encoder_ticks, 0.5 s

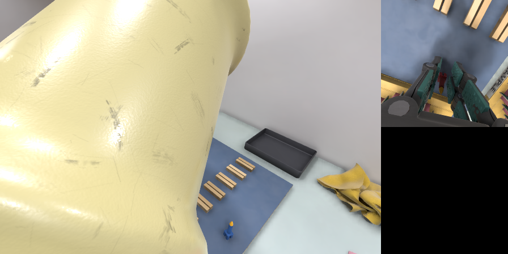R joints 121 5 35 74 -37 -59 -28, 879 1 845, -1 0 -100, 91 -42 -1, 22. Torso joints 506. Camera 232 -288 1229, 83 18 -53, 25 -97 6
3429,2102,2444,2895,1626,1372,1735,22,506

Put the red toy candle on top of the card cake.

3429,2101,2444,2895,1627,1371,1735,0,506
